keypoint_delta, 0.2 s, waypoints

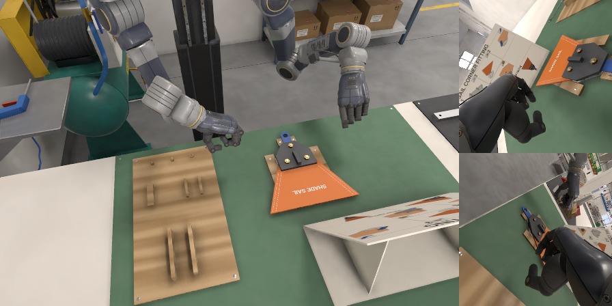R -27 608 496, 16 96 -24, 93 -7 37, 10, tips 18 29 106, 18 65 108, 6 43 74, -10 40 66, -21 39 59. L 312 608 581, 18 95 -25, 29 20 94, 9, tips 18 -30 106, 18 -64 108, 6 -43 74, -10 -40 66, -21 -39 60. Base. Camera 699, -3 78 62, 100 3 0

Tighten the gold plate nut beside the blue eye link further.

R561509510489502508491506524t500500501i500500500m500500500r500500499l500500500 L508499509509498500505496492t500500500i500500500m500500500r500500500l500500499 B500500500
